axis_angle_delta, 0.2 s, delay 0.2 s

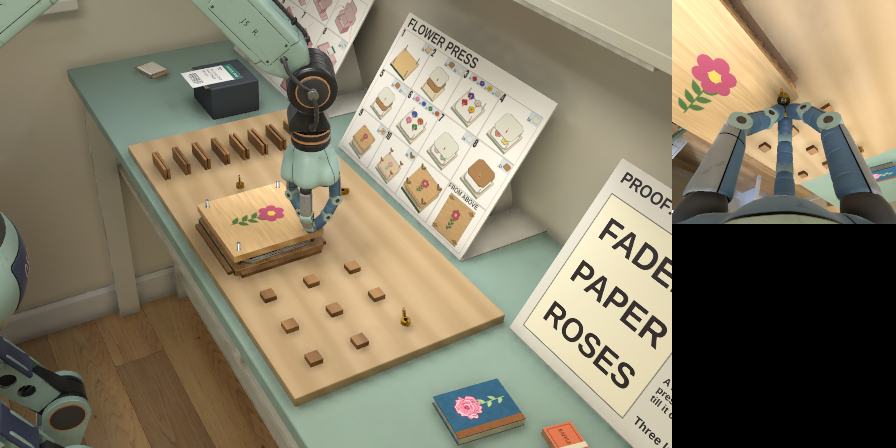R 517 -124 880, 1 0 -100, 48 -88 1, 0, tips 0 -7 147, 8 5 147, -5 5 146. Base. Camera 161 -1090 1632, 31 75 -59, 93 -36 3

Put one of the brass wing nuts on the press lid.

position: -0.7 1.2 0.0; rotation: 0.00 0.01 -1.00 51.0; thumb: 0.0 0.5 -0.3; index: -0.8 -0.6 -0.5; middle: 0.5 -0.4 -0.3
base: 0.0 0.0 0.0
